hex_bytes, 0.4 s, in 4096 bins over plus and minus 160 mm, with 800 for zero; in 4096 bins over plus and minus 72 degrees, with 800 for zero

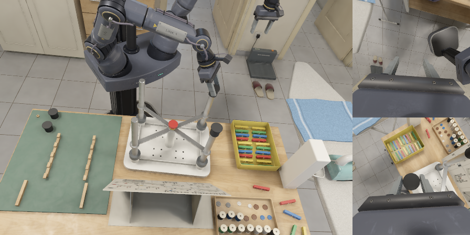R 256 730 726, 44 88 -19, -41 1 -91, 46. L 505 679 1108, 0 100 0, -99 0 -13, 65. Base. Camera 1061, 10 79 61, 99 -13 0

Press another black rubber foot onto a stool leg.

8008007FF8008008007497FE7FF800800800800684800800800
